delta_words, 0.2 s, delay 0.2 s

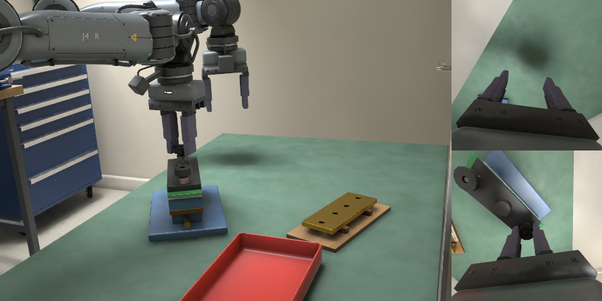R -100 263 908, 0 100 0, -88 0 47, 27. L -12 234 1136, 0 100 0, 99 0 11, 72. Base. Camera 1237, -2 29 96, 100 6 0

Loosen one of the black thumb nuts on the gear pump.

R near 1 ccw 51 close 27 L right 0 B500500500
